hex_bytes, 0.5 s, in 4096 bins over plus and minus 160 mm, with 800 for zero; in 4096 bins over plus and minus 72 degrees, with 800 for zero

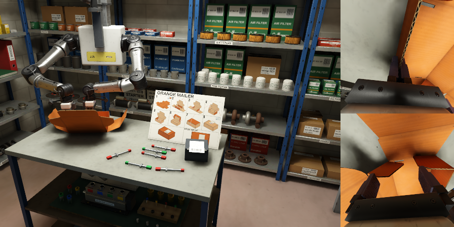R -616 664 1487, 0 100 -3, -13 3 99, 94. L -515 699 1619, 0 100 -4, 10 -4 -99, 3. Base. Camera 759, 1 39 92, 100 -2 0

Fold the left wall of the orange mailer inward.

8278CF7F27FB7FD83A4EF800800800800800800FFF800800800
